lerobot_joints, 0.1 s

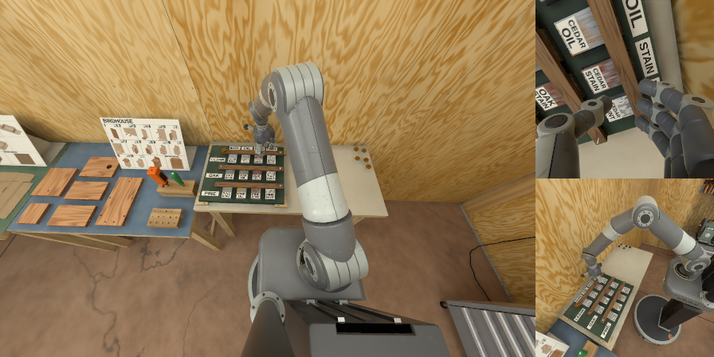R joints -19 49 -1 89 -17 49 34, 648 182 99, 3 -5 -100, 91 -42 5, 35, tips 0 -30 176, 30 28 178, 0 28 178, -30 28 178. Torso joints 866. Base. Camera 7 157 879, 50 1 -87, 1 -100 0
{"j1.pos": -19.2, "j2.pos": 48.7, "j3.pos": -0.6, "j4.pos": 88.6, "j5.pos": -17.3, "j6.pos": 49.1, "j7.pos": 33.9, "grip.pos": 23, "thumb_x.pos": 0.0, "thumb_y.pos": -30.2, "thumb_z.pos": 176.1, "index_x.pos": 30.3, "index_y.pos": 27.7, "index_z.pos": 178.1, "middle_x.pos": 0.0, "middle_y.pos": 28.0, "middle_z.pos": 178.3, "ring_x.pos": -30.3, "ring_y.pos": 27.8, "ring_z.pos": 177.9, "t1.pos": 866.5, "forward.pos": 0.0, "left.pos": 0.0, "turn_left.pos": 0.0}

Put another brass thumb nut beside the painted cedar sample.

{"j1.pos": -12.5, "j2.pos": 46.6, "j3.pos": 1.7, "j4.pos": 93.1, "j5.pos": -18.8, "j6.pos": 46.1, "j7.pos": 22.6, "grip.pos": 23, "thumb_x.pos": 0.0, "thumb_y.pos": -30.1, "thumb_z.pos": 176.2, "index_x.pos": 30.3, "index_y.pos": 27.1, "index_z.pos": 178.3, "middle_x.pos": 0.0, "middle_y.pos": 27.9, "middle_z.pos": 178.3, "ring_x.pos": -30.3, "ring_y.pos": 28.0, "ring_z.pos": 177.9, "t1.pos": 866.5, "forward.pos": 0.1, "left.pos": 0.0, "turn_left.pos": 0.0}
